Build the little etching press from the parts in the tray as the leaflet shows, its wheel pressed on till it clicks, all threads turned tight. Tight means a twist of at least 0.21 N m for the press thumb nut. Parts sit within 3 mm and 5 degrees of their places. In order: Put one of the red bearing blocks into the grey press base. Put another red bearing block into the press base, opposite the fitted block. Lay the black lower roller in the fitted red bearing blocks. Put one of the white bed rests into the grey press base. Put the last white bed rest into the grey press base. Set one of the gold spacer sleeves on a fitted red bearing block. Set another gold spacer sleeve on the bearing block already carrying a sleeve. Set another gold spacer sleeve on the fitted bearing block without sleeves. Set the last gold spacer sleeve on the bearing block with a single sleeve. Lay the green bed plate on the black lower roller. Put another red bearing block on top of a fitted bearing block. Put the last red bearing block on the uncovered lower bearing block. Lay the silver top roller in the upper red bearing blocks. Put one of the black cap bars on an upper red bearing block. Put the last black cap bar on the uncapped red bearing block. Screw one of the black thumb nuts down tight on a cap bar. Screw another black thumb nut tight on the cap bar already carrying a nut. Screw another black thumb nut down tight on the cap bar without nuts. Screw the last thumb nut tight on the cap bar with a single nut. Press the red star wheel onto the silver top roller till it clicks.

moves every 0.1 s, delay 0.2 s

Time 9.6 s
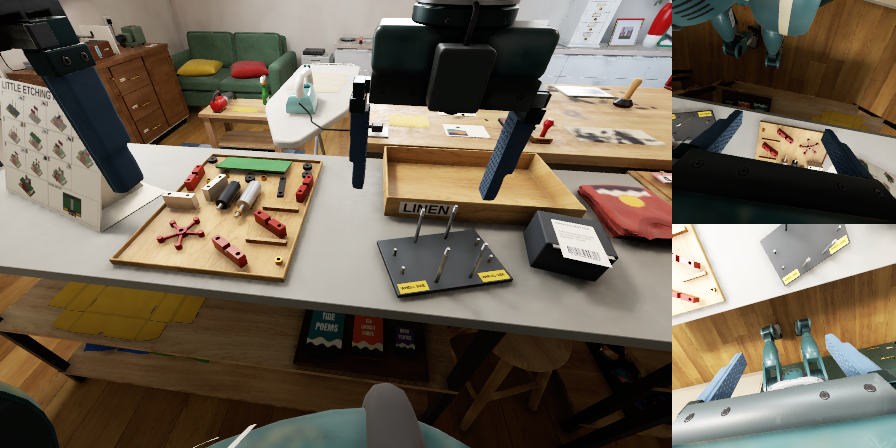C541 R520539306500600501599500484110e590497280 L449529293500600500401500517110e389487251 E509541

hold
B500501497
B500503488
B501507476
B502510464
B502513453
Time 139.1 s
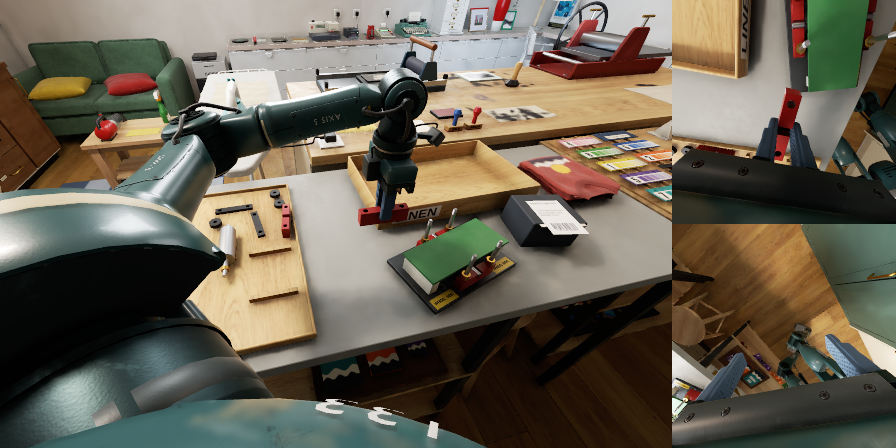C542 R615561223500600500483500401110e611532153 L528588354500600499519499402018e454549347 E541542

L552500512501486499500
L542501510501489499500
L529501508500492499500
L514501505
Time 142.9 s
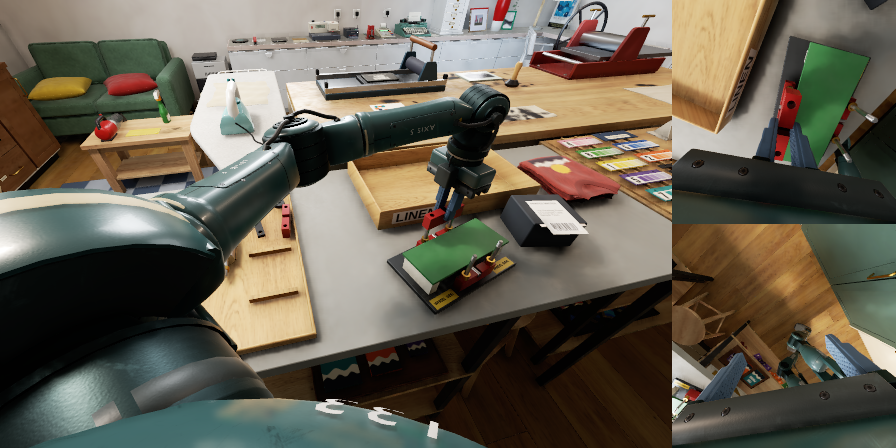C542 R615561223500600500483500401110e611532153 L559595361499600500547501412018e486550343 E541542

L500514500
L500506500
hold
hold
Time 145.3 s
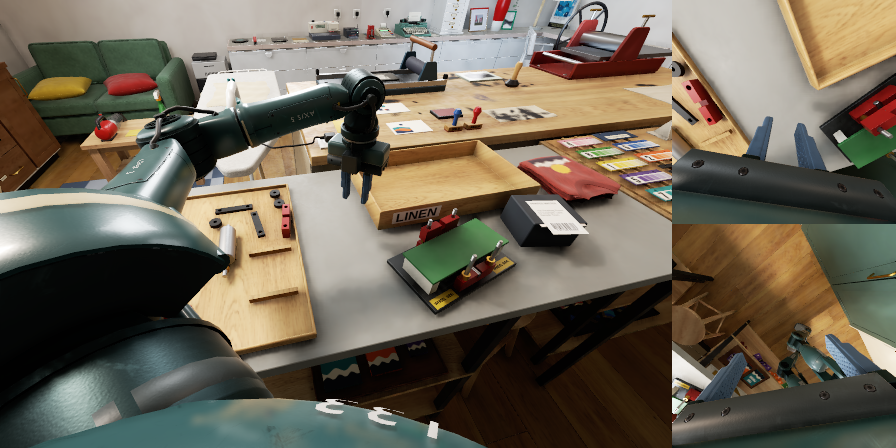C542 R615561223500600500483500401110e611532153 L510594372500600500591500458032e440550345 E541542

L448517511500480500500
L449517511500480500500
L455515510500483501500
L466510508500487501500
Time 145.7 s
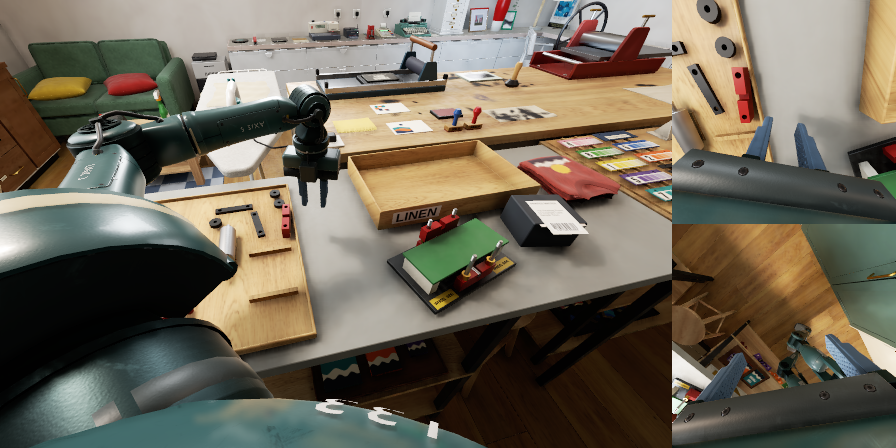C542 R615561223500600500483500401110e611532153 L488601377500600500599500487032e423549338 E541542

L480506504500492500500
L492503502
hold
hold
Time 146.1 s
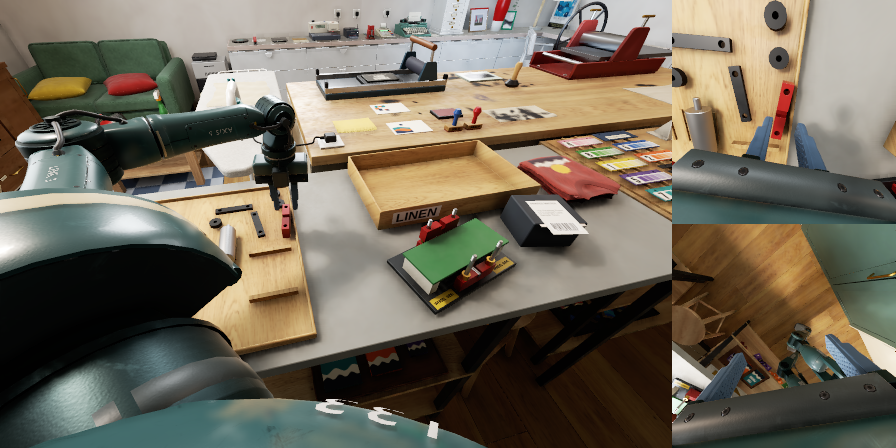C542 R615561223500600500483500401110e611532153 L473606380500600500600500508032e414546333 E541542

hold
hold
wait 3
L500512501501500500500
L499524502
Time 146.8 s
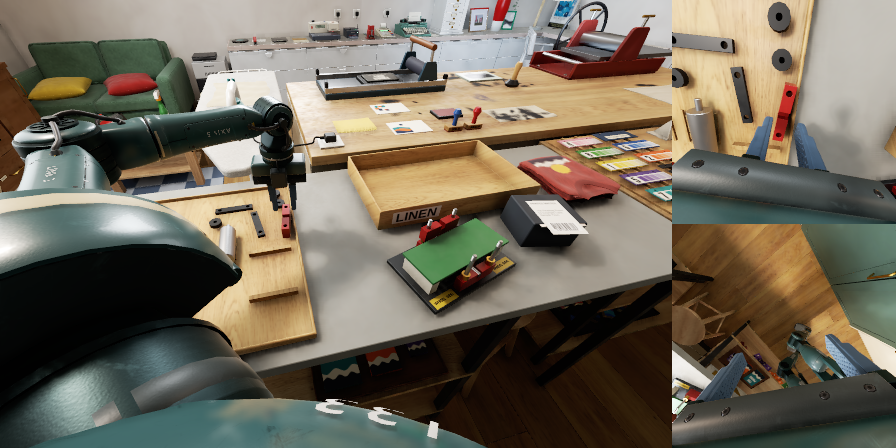C542 R615561223500600500483500401110e611532153 L472607381500600500600500508032e414546333 E541542

L499526502
L499519501
L499509500
hold
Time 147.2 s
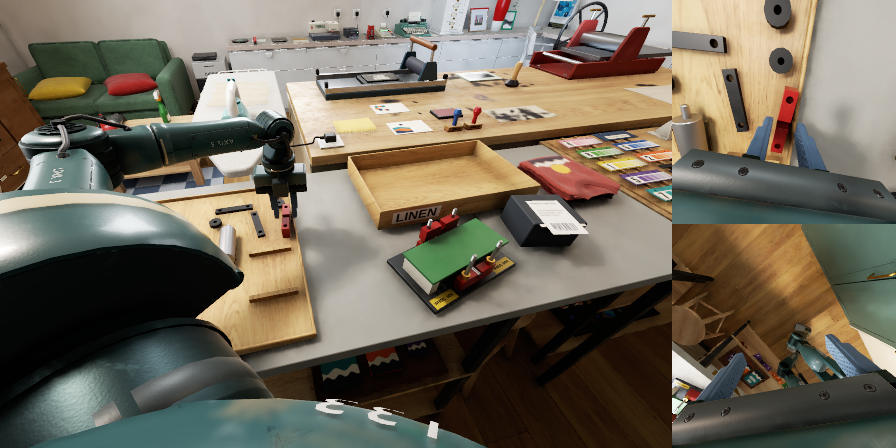C542 R615561223500600500483500401110e611532153 L472614381500600501600500508032e415548333 E541542

hold
L500500500500500500481
hold
hold
hold
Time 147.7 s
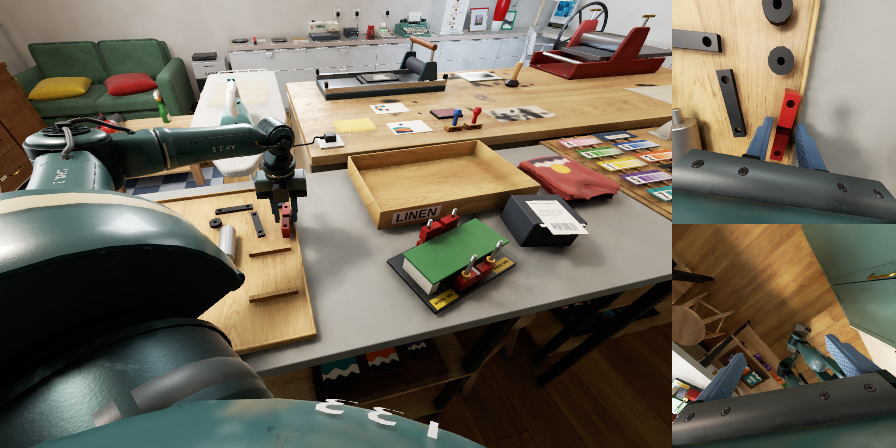C542 R615561223500600500483500401110e611532153 L472617381500600501600500508032e415548333 E541542

hold
hold
L500500500500500500493
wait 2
L501485500
L502469499
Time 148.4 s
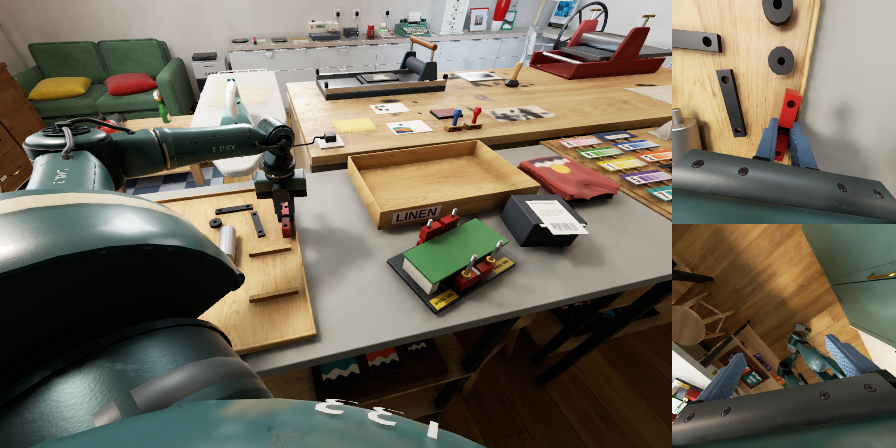C542 R615561223500600500483500401110e611532153 L472617381500600501600500508018e415548333 E541542

L507457497500502499500
L515455493500504499500
L531465487499510500500
L546479481499516500500e523503515
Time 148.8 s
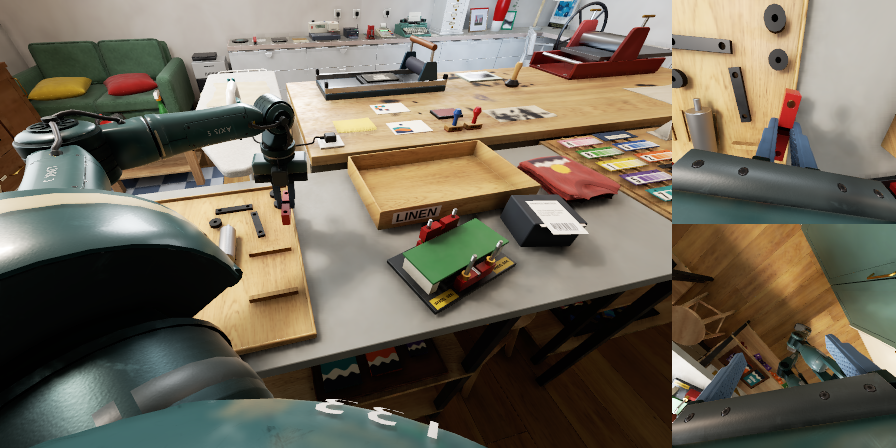C542 R615561223500600500483500401110e611532153 L474603380501600501600499506018e414546333 E541542

L553488478499518500500e530503518
L554490477500518500500e535507518
L554490477500518500500e538508517
L554490477499517500500e542505516
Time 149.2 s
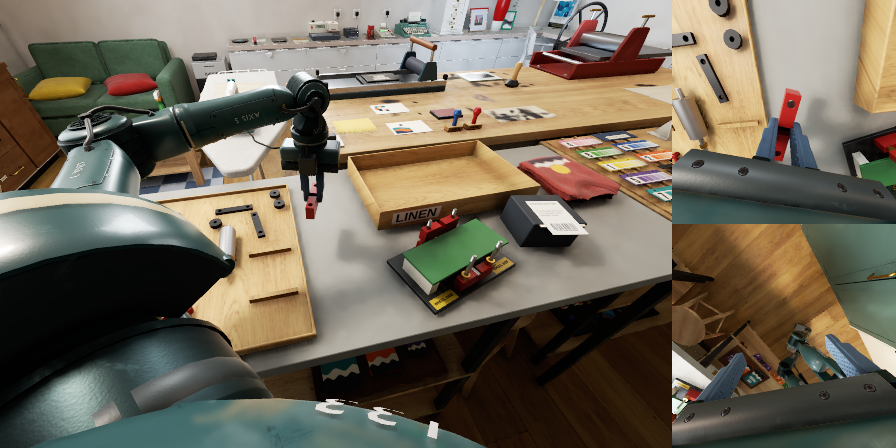C542 R615561223500600500483500401110e611532153 L493594372500600500599500483018e423547338 E541542

L554490477499517500500
L554490477500518499500
L554492477500518499500
L554493477500518500500
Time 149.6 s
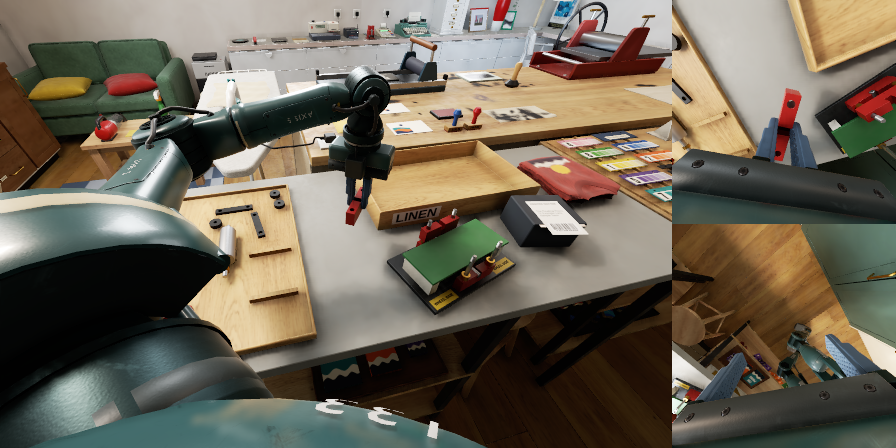C542 R615561223500600500483500401110e611532153 L516590361500600500591500458018e441550345 E541542

L554495477500517500500e548491503
L554496477500517499500e549487500
L554498477500518499500
L553500476499518500500
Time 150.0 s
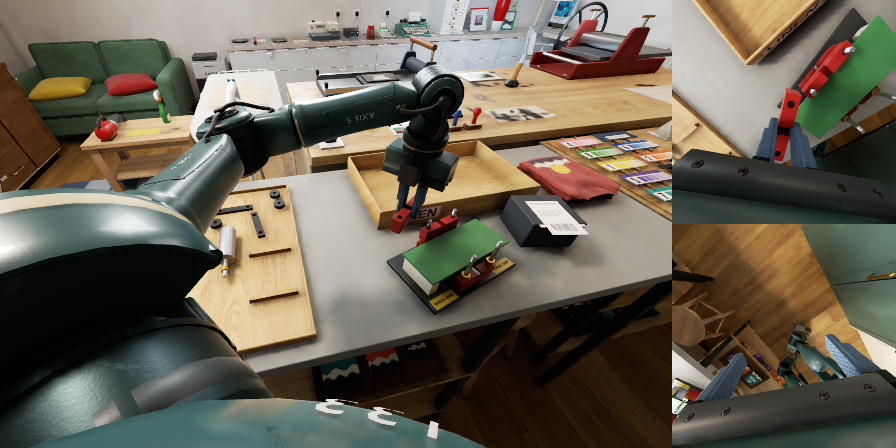C542 R615561223500600500483500401110e611532153 L539587351500600500576500436018e462549347 E541542

L553500477500517500500
L550500478500516499500
L540499482500513499500
L528499487500509499500
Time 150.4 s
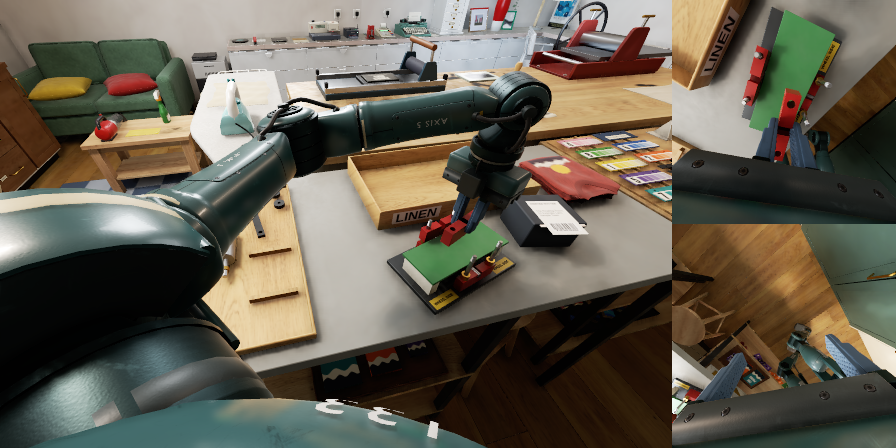C542 R615561223500600500483500401110e611532153 L562587341500600500557500418018e485546344 E541542

L514500494500505499500
hold
L500500500500500500504
hold
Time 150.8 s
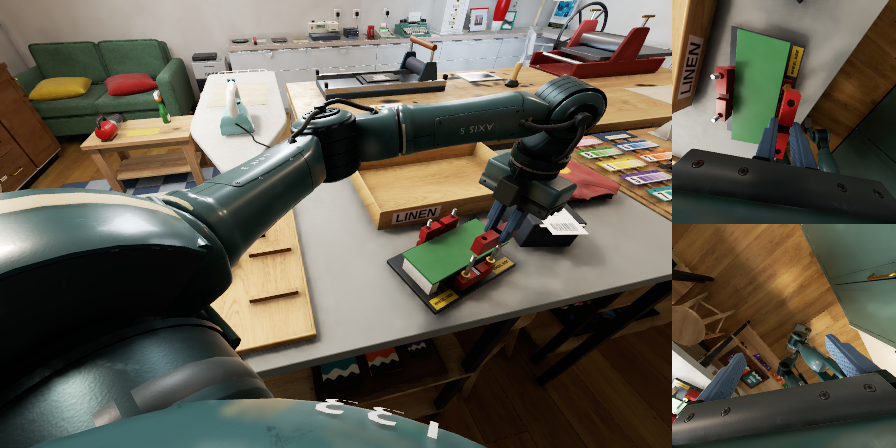C542 R615561223500600500483500401110e611532153 L572587336500600500547500412018e497545339 E541542

hold
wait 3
L500503501501500500500
L499508501
L499510500
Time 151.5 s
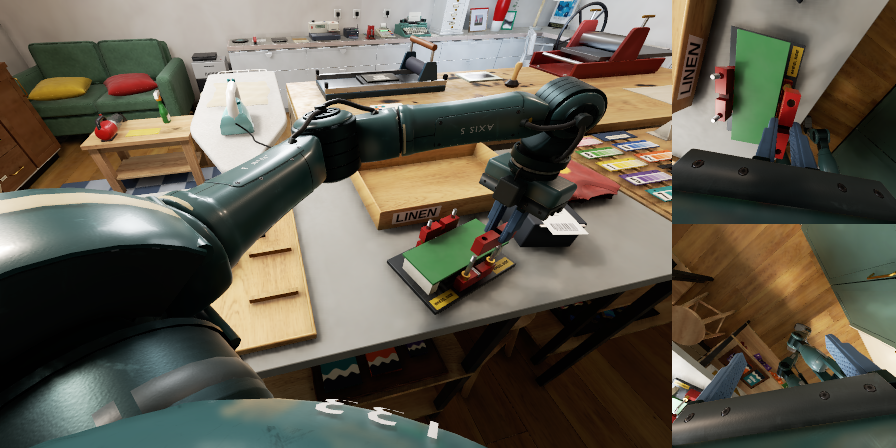C542 R615561223500600500483500401110e611532153 L572587336500600500547500412018e497545339 E541542

L500509500
L500509500
L500509500
L500510500501500500500
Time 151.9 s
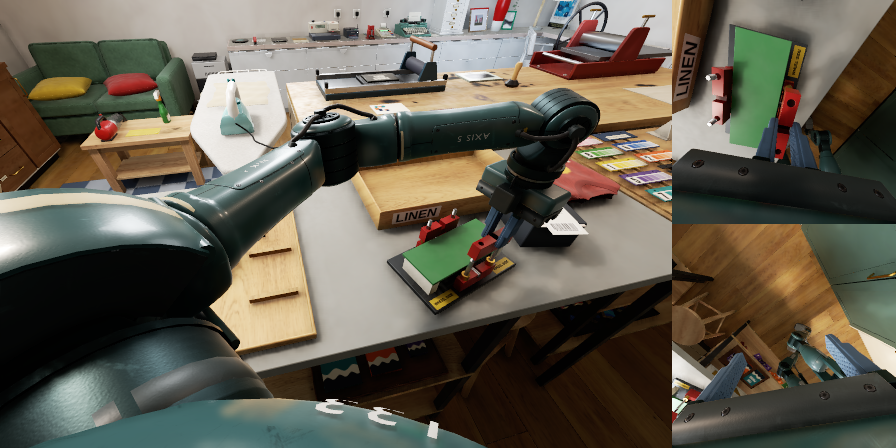C542 R615561223500600500483500401110e611532153 L572590336500600501547501412018e497547339 E541542

L500509500
L500506500
hold
hold
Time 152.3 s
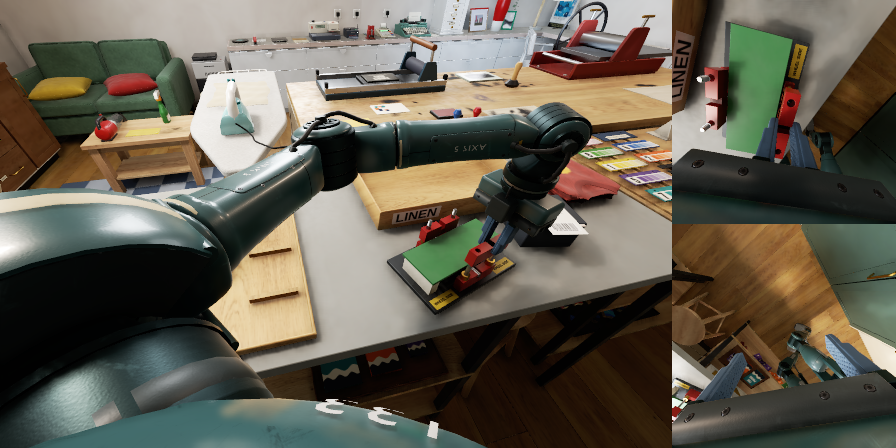C542 R615561223500600500483500401110e611532153 L572595336500600502547501412018e497549339 E541542

hold
hold
L500511499
L500522499
L499522500
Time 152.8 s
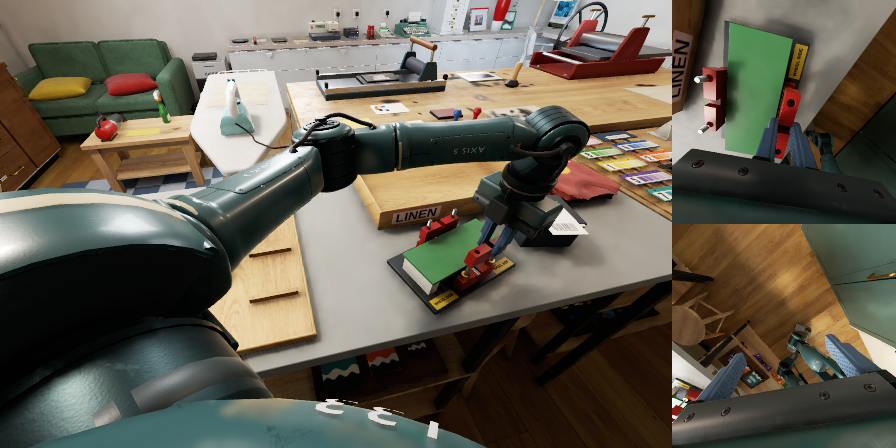C542 R615561223500600500483500401110e611532153 L572595336501600502547501412018e497549339 E541542

L500514500
L500506500
L500502499
hold
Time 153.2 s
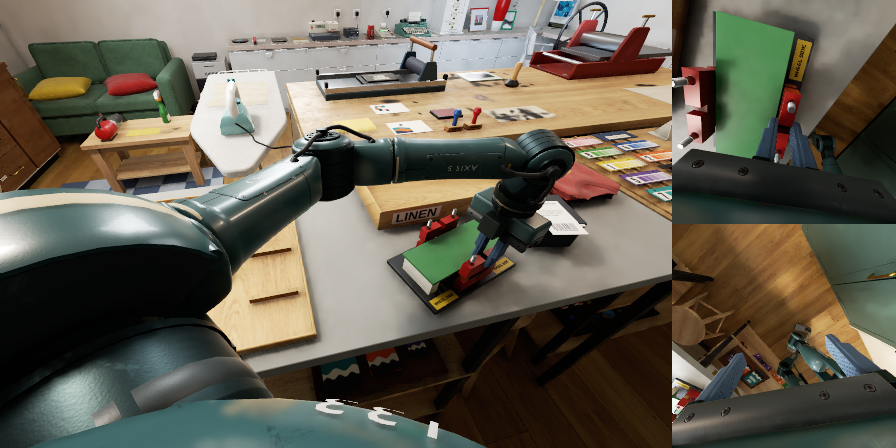C542 R615561223500600500483500401110e611532153 L572603336501600502547501412018e496553338 E541542

hold
L500500500
hold
hold
hold
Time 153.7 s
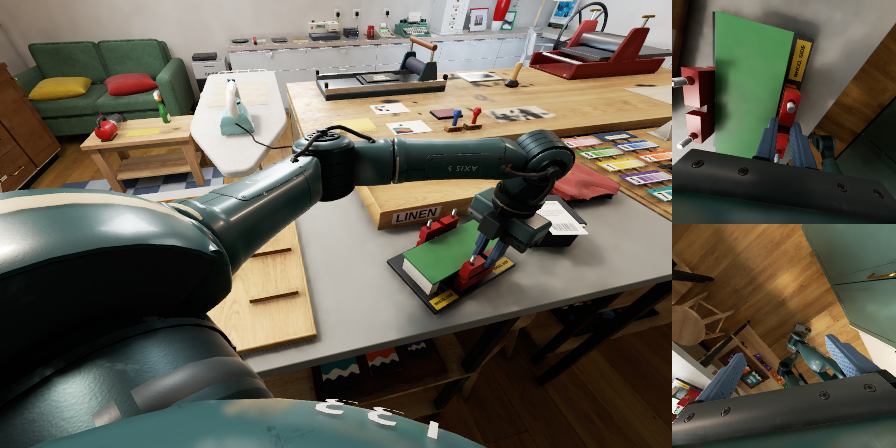C542 R615561223500600500483500401110e611532153 L572603336501600502547501412018e496553338 E541542

L500500500500500500510
L500500500500500500507
hold
hold
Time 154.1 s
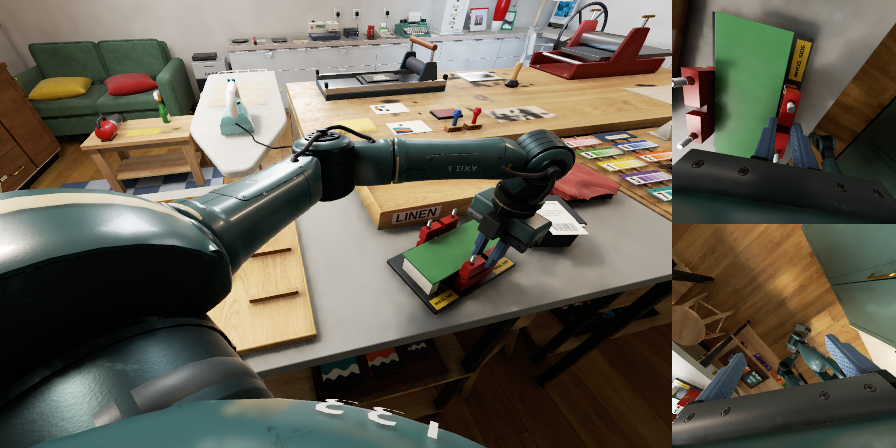C542 R615561223500600500483500401110e611532153 L572603336501600502547501412025e496553338 E541542

L500495500
L500482500
L498468500500499500525
L491457501500498500500
L480459502499495500500
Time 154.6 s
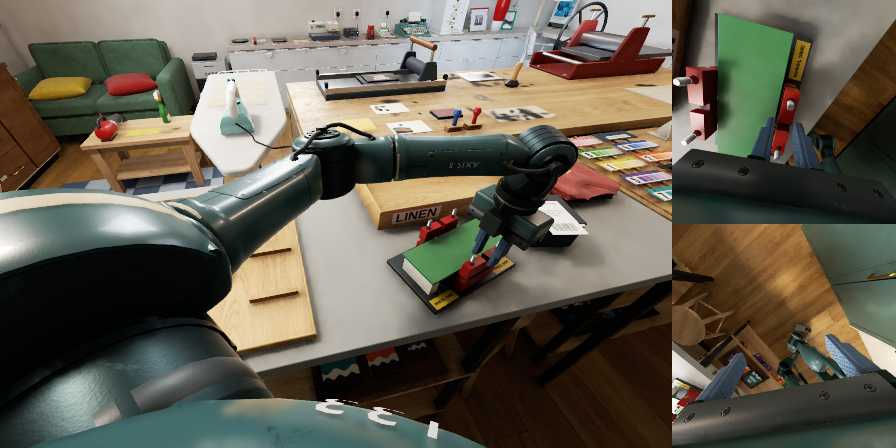C542 R615561223500600500483500401110e611532153 L572600336501600502547501412025e496551338 E541542

L462476506499489500500
L448492510499485500500e450495518
L442499511499484500500e443495516
L441501510499484500500e443498511
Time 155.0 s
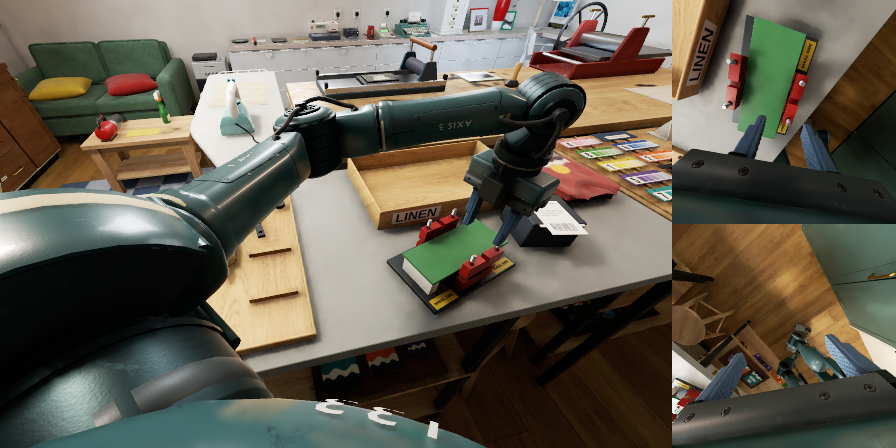C542 R615561224500600500483500401110e611532153 L563585338501600501554501416050e488545343 E541542

L441504509499484501500e443503506
L442505510499484501500e443503501
L442508511500484501500e441503496
L442511510500484501500e443500492
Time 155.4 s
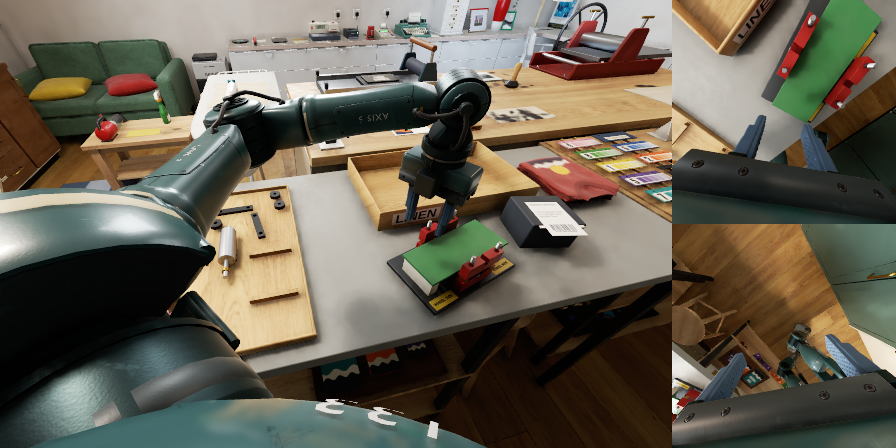C542 R615562223500600500483500401110e611533153 L538586342501600500573499431050e463545348 E541542

L443513510500484501500
L443513510500484501500
L443512510500484500500
L442514510500484500500
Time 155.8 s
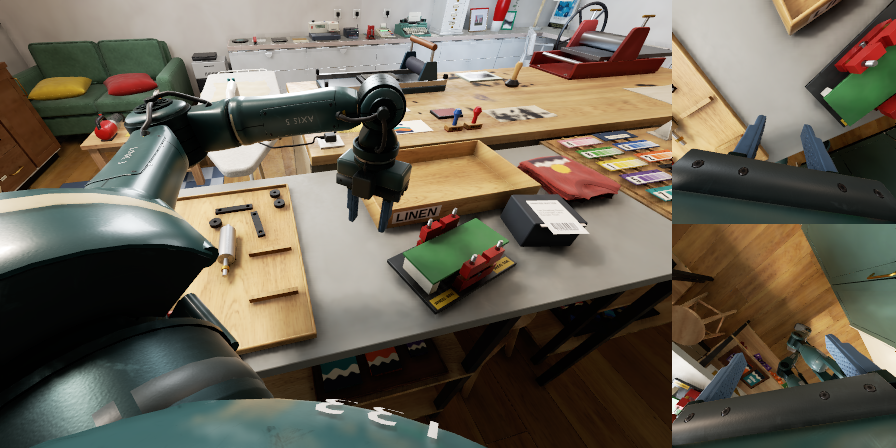C542 R615561223500600500483500401110e611532153 L513589347500600500587500451050e438544345 E541542

L443513510500484501500
L443513510500484501500
L443513510500484501500
L443513510500485501500
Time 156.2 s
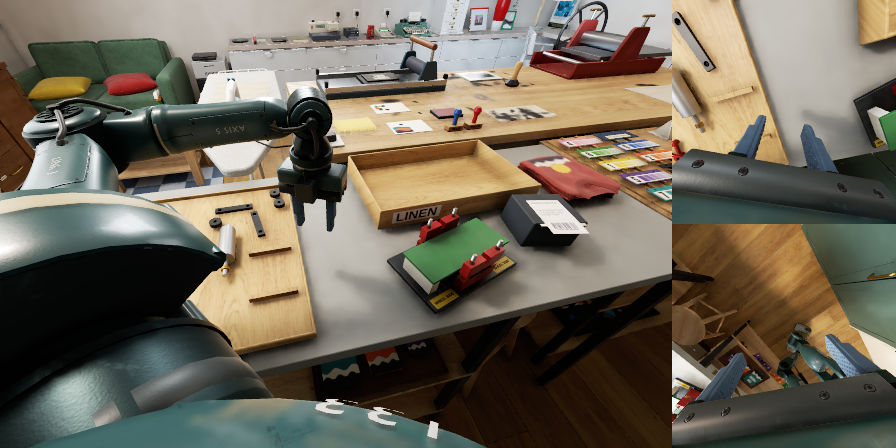C542 R615561223500600500483500401110e611532153 L489595351501600500596499473050e415543333 E541542

L443513509500485500500
L443513509501484500500
L444513509501484501500
L450511509500486501500
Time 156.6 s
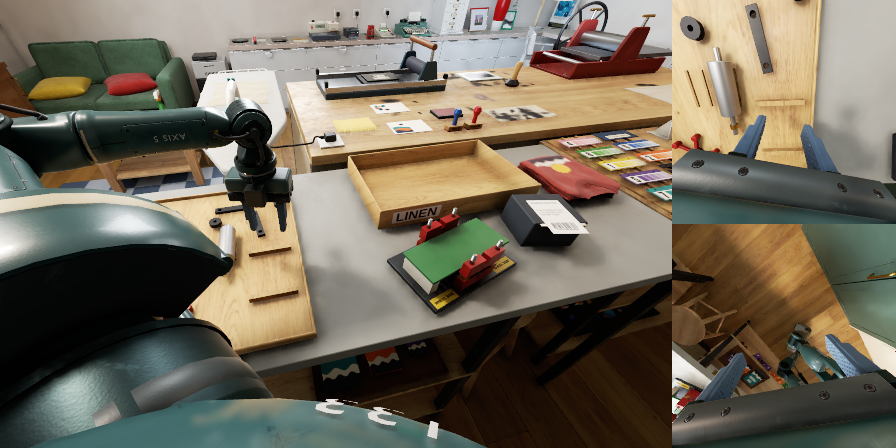C542 R615561223500600500483500401110e611532153 L465601356501600499600499496050e399538318 E541542

L461509507500490500500
L474506504500493500500
L487502501
L497500500
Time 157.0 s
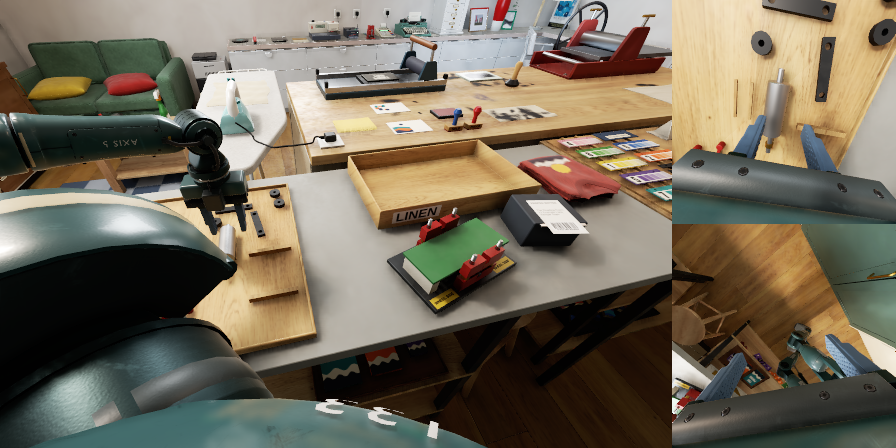C542 R615561223500600500483500401110e611532153 L444606360501600500599499517050e393533307 E541542

hold
hold
L502509500
L503519500501500501500
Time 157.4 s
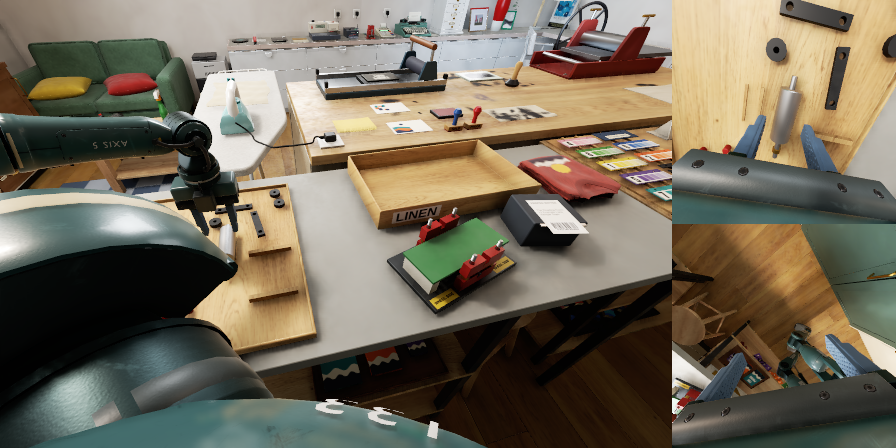C542 R615561223500600500483500401110e611532153 L441606360500600500598500520050e392532306 E541542

L502523500
L501521500
L500516500
L500511500
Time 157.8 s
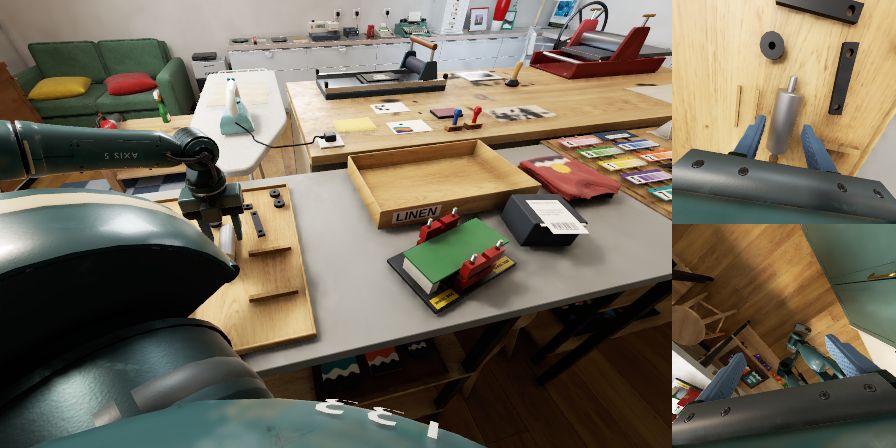C542 R615561223500600500483500401110e611532153 L442614360500600500598500520050e393532308 E541542

L500506500
hold
hold
L500500500500500500476
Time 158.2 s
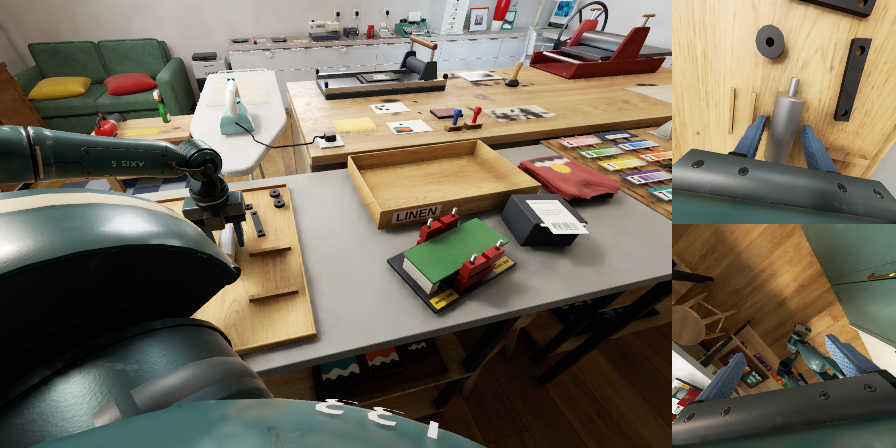C542 R615561223500600500483500401110e611532153 L442618360500600500598500520050e394533310 E541542

hold
hold
hold
hold
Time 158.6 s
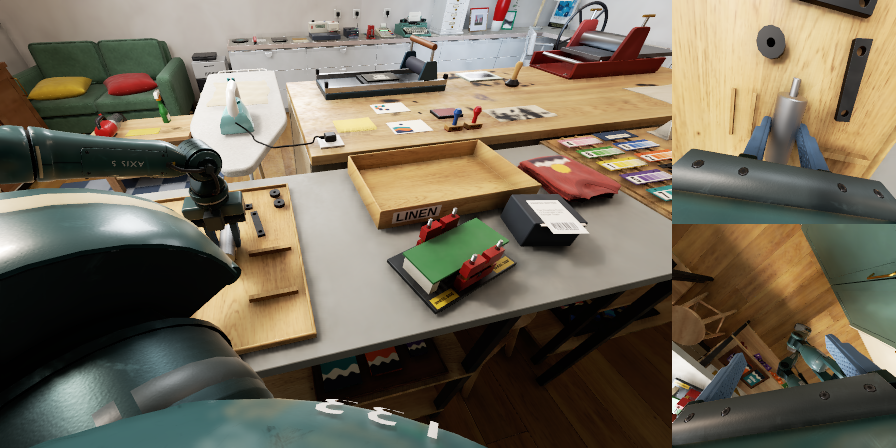C542 R615561223500600500483500401110e611532153 L442618360500600500598500520036e394533310 E541542

hold
L501484500
L502468500
L508454499500499500500
L518450498500498500500
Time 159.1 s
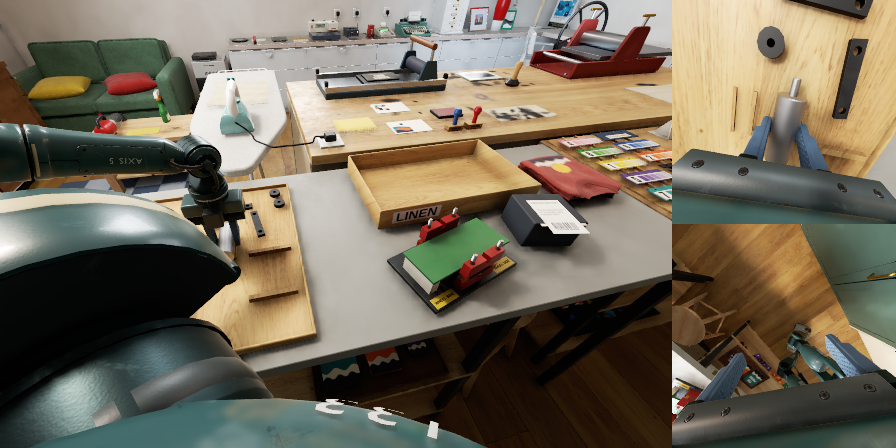C542 R615561223500600500483499401110e611532153 L442614360500600500598500520036e394533309 E541542

L536462498500497499500
L552478497500497499500
L560488496500496500500
L561490496500496500500
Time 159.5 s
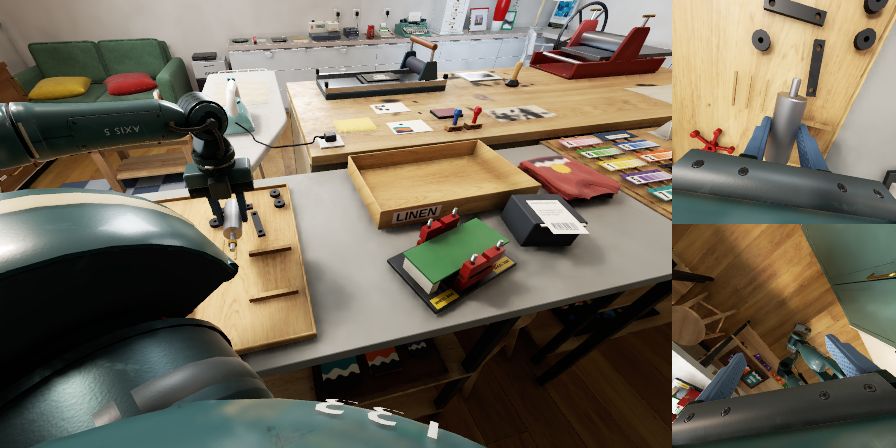C542 R615561223500600500483500401110e611532153 L452598359500600500597500523036e394533309 E541542

L560490495500496499500
L560490495500496499500e539515538
L560490495500496499500e544511536
L561490495500496500500e547511533
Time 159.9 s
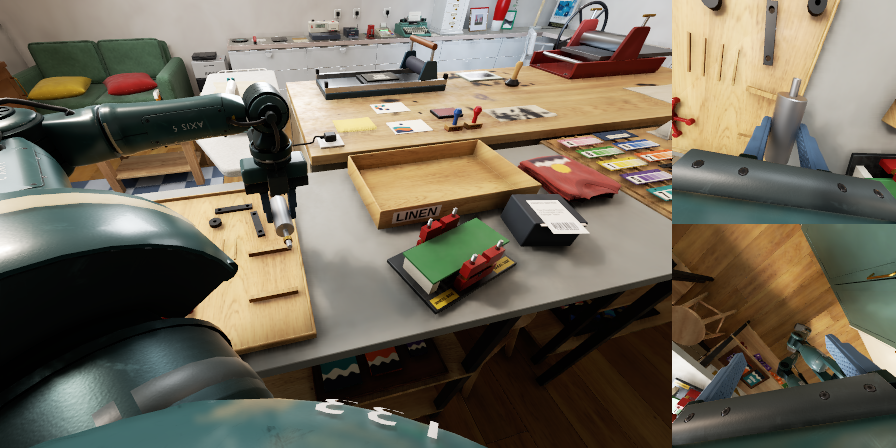C542 R615561223500600500483500401110e611532153 L478594357500600500596500528036e406540326 E541542

L560490495500496500500e553511530
L560490495500496499500e554507525
L559490495500496499500e554504520
L559491495500496500500e558503516
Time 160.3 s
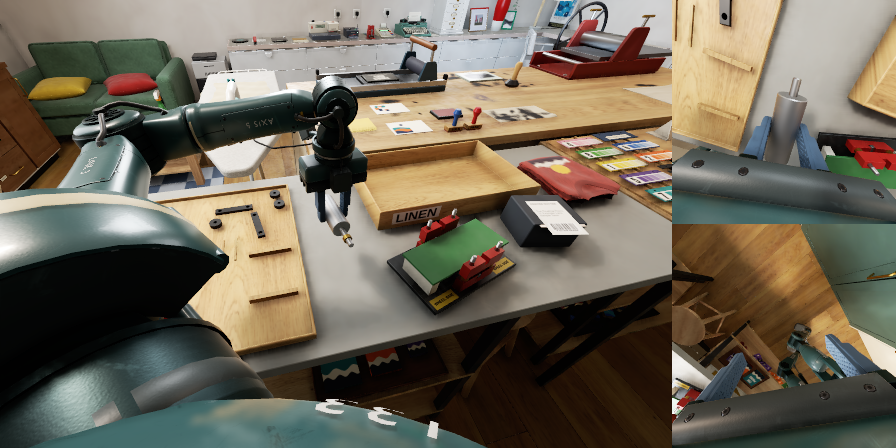C542 R615561223500600500483500401110e611532153 L503591354500600500594500534036e427546340 E541542

L559494495500497500500e558502511
L560496495500497499500e556501506
L560497495500496499500e557500501
L559497495500496500500e559497497
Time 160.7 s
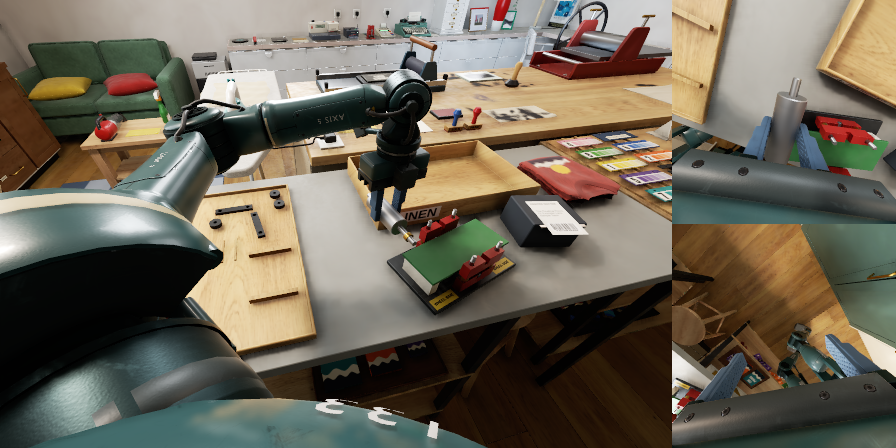C542 R615562223500600500483500401110e611532153 L529589352499600500592501539036e452548347 E541542

L558497495501496500500
L555498495501497499500
L545497496500498499500
L531498497500498499500
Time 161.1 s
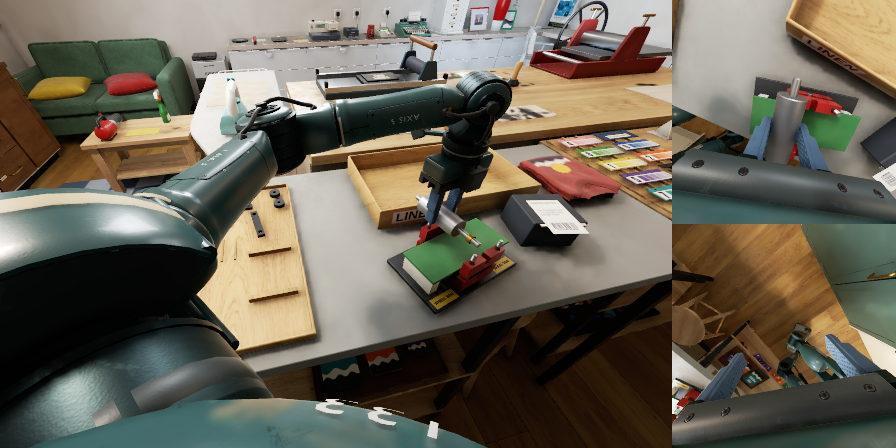C542 R615561223500600500483500401110e611532153 L554588350499600500589501545036e477547346 E541542

L516498499
hold
hold
hold
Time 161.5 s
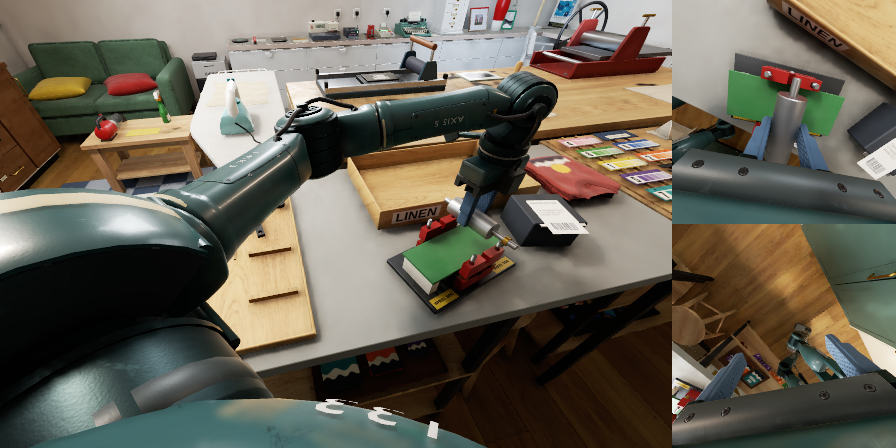C542 R615561223500600500483500401110e611532153 L566588349500600500588500547036e491545341 E541542

hold
L499510500501500500500
L497522500502500499500
L497525500
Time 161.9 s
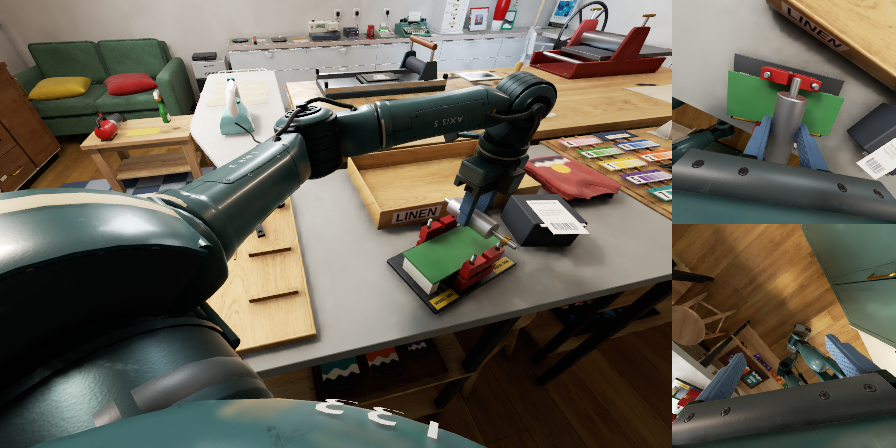C542 R615561223500600500483500401110e611532153 L566588349500600501588499547036e491546341 E541542

L499519500
L500513500
L500510500
L500508500
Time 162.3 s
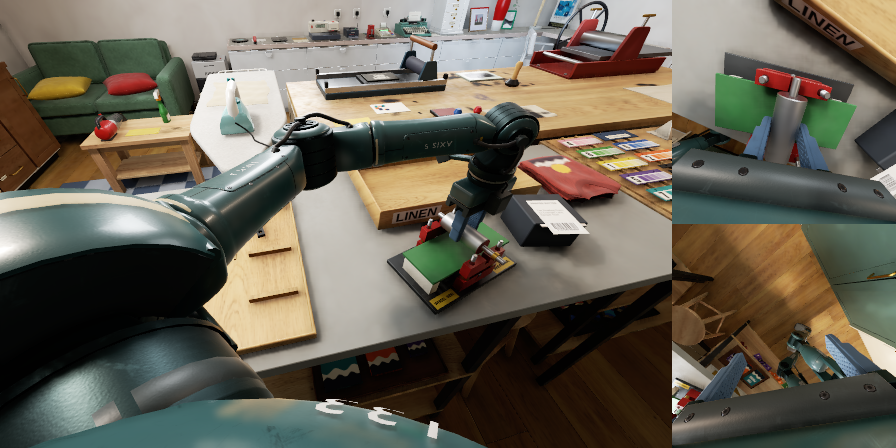C542 R615561223500600500483500401110e611532153 L565599349501600502588498547036e489550342 E541542

L500508500
L500504499
hold
hold
